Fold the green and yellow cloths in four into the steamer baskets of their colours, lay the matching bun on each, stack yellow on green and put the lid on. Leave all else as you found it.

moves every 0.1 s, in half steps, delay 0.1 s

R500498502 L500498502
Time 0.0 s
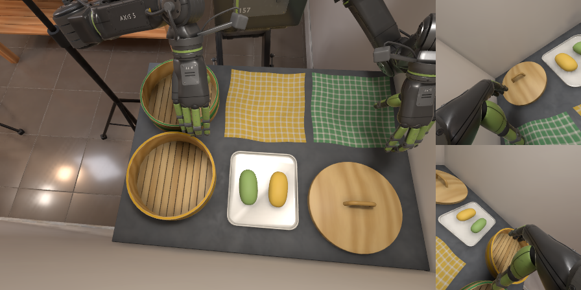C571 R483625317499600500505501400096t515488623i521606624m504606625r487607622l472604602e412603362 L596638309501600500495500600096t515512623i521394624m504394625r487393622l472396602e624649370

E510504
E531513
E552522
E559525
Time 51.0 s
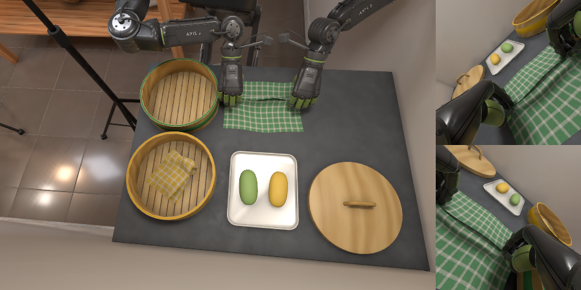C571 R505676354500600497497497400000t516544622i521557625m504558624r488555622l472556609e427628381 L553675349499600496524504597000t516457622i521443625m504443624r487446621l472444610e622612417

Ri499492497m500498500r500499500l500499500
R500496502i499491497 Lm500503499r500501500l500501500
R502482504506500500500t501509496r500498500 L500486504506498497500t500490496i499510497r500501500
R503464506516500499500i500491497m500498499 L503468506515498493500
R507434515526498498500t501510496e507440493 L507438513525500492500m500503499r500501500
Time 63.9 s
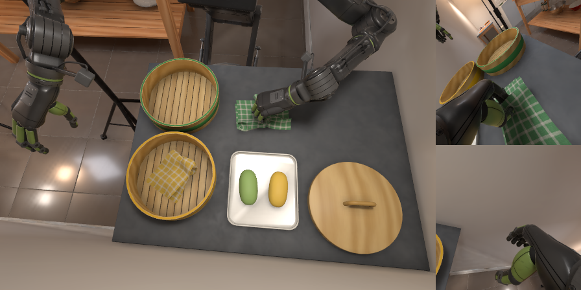C571 R398625301486597480447475419070t515504624i521589625m504589625r488590621l473591609e385599400 L529674339497600500600503495000t516456621i521442625m504443624r487446621l473444609e605638389

L498400500500500498500
L492386501
L482388504
L457408510502500504500
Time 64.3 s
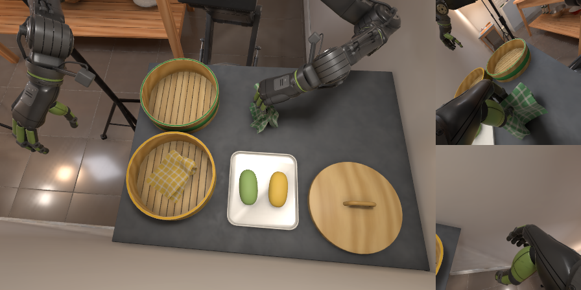C571 R398625301486597480447475419070t515504624i521589625m504589625r488590621l473591609e385599400 L528655339498600500600502495000t516456621i521442625m504443624r487446621l473444609e603633384

L428432518501502508500e459488457
L404454524501502512500e453494456
L387466527501500516500
L381474530501498518500
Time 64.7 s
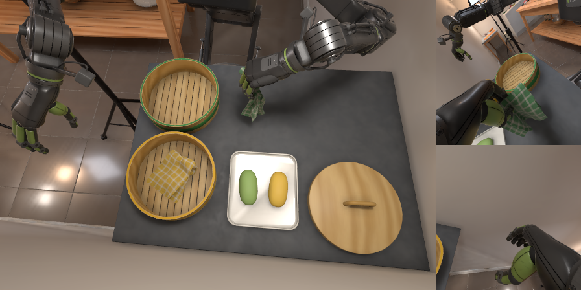C571 R398625301486597480447475419070t515504624i521589625m504589625r488590621l473591609e385599400 L514640342493600501600508494000t516456621i521442625m504443624r487446621l473444609e595629375

L381478532501500518500
L381486530501500516500
L381492530501500516500
L381498532501500516500
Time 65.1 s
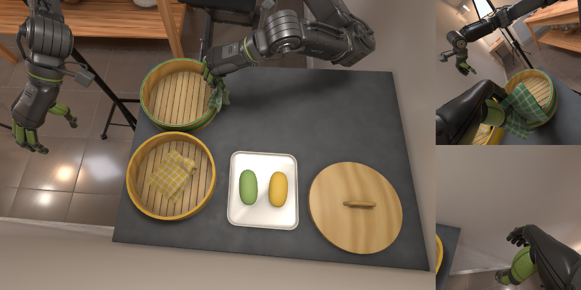C571 R397625301486597480447475419070t515504624i521589625m504589625r488590621l473591609e385599400 L488635348481598501598519494000t516456621i521442625m504443624r487446621l473444609e580632366

L381500532501500516500
L385508529501498514500e421514479
L391518527501498514500e427516486
L412544521499500512500
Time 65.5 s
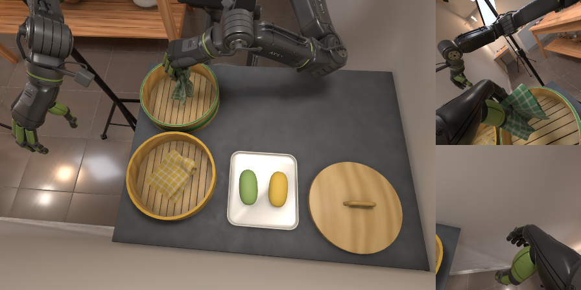C571 R397625301486597480447475419070t515504624i521589625m504589625r488590621l473591609e385599400 L462636354471596503595529495000t516456621i521442625m504443624r487446621l473444609e563635360

L439572515499500508500
L475594506499498508500
L510604501499498508500
L544600500501500512500
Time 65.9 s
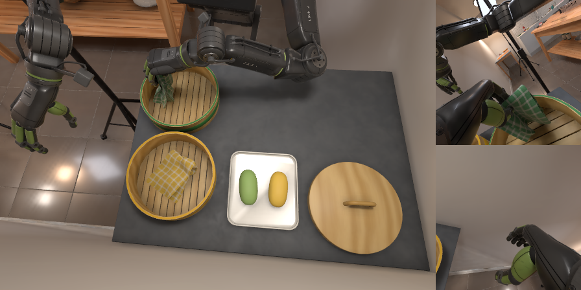C571 R397625301487597480447475419070t515504624i521589625m504589625r488590621l473591609e385599400 L447650357465594503593535495000t516456621i521442625m504443624r487446621l473444609e555644362

L564588499501500514500
L568570498501500512500
L558552499
L540532499500500502500
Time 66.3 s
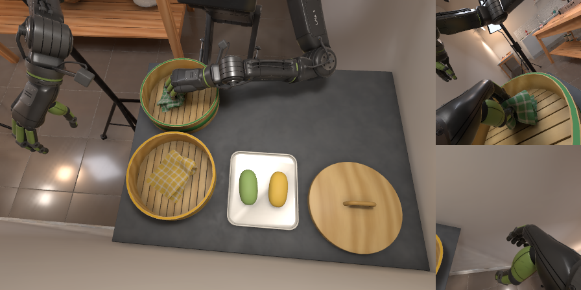C571 R398625301486597479447475419070t515504624i521589625m504589625r488590621l473591609e385599400 L458669357457590503590543495000t516456621i521442625m504443624r487446621l473444609e570656372

L524516500m500501500
L512506501t500500499i500503499m500497501r500495501l499495501
Lt499514502i500492500m500489501r500491500l498488501
Lt499523503i500484501m500485501r500481500l499483500
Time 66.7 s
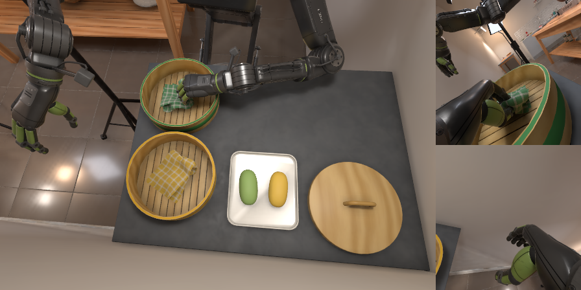C571 R397625301486597480447475419070t515504624i521589625m504589625r488590621l473591609e385599400 L464674356456590503590544495000t516456621i521442625m504443624r487445622l472443609e576658376

Lt500522503i500484501m500486501l501487499
Lt500513501r500489500l501491499
Ll501495500
hold
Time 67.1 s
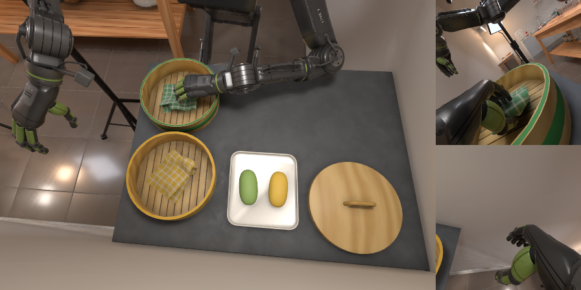C571 R397625301486597480447475419070t515504624i521589625m504589625r488590621l473591609e385599400 L464674356456590503590544495038t515479625i521427626m504426625r487426622l472426609e576658376

hold
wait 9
L502500500
hold
L502498502
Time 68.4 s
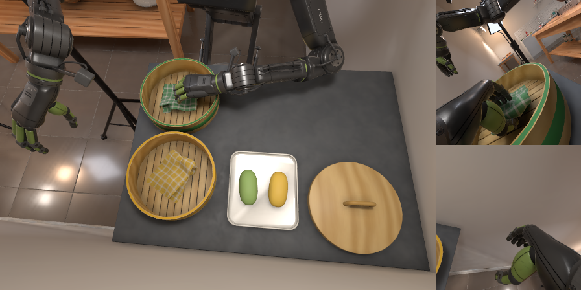C571 R397625301486597480447475419070t515504624i521589625m504589625r488590621l473591609e385599400 L465674356456590503590544495040t515480624i521426625m504425625r487425622l472423610e576658376

hold
L502498502
L504498502500500498500
L516496501497500484500
L530494498497500468500
L536492499497500460500
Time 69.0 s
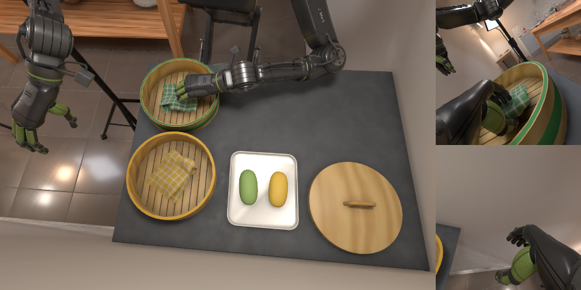C571 R397625301486597480447475419070t515504624i521589625m504589625r488590621l473591609e385599400 L467674356464593502593537495040t515480624i521426625m504425625r487425622l472423610e576657375

L534492499497500462500
L520488500498500476500
L508480501
L502456502
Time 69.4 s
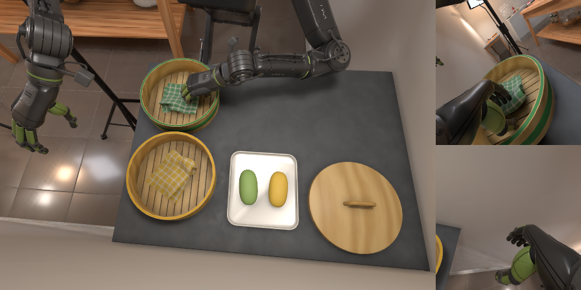C571 R397625301486597480447475419070t515504624i521589625m504589625r488590621l473591609e385599400 L473672355485599501599515495040t515480624i521426625m504425625r487425622l472423610e575648370

L502430498498500500500
L507418485496500500500
L517424467494500498500t500506500i500495500m500495500r500495500l500495500
L533448439490498495500t500517500i500483500m500483500r500484500l500485498
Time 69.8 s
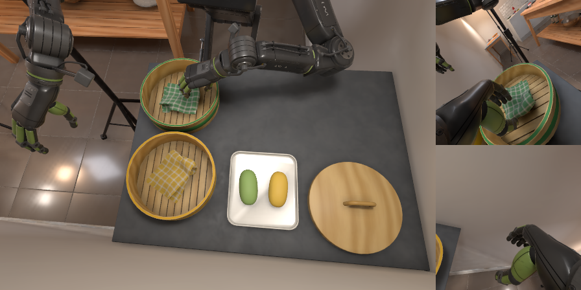C571 R397625301486597480447475419070t515504624i521589625m504589625r488590621l473591609e385599400 L475658353485599499599515495040t515481624i521426625m504425625r487425622l472423610e574642366

L549474416486498495500t500517500i500483500m500483500r500484500l500485498
L558494400482498495500r500489500e522478504
L561502393482498495500e520482504
L561504391482496495500l500499500
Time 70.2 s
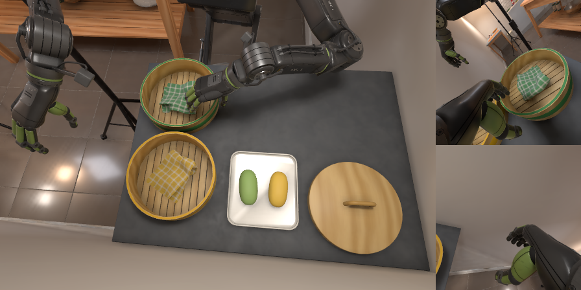C571 R397625301486597480447475419070t515504624i521589625m504589625r488590621l473591609e385599400 L485654334489599488599510495075t515498624i521408626m504408626r487408622l472406608e577636365

L561506393480496494500
L561504393480498494500
L561504393480498494500
L561508393480498494500
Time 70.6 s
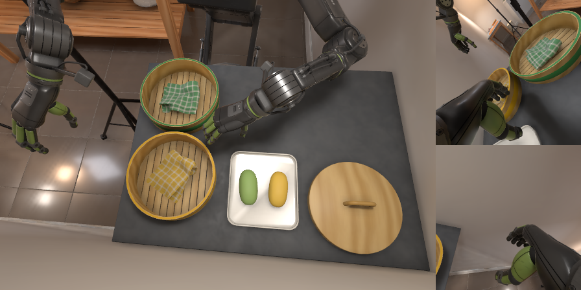C571 R397625301486597480447475419070t515504624i521589625m504589625r488590621l473591609e385599400 L499655309493597476600506496076t515499624i521408626m504407626r487408622l472407608e578634365

L559512396480496494500
L552512410482496495500
L540510429486498495500
L524506456490500495500
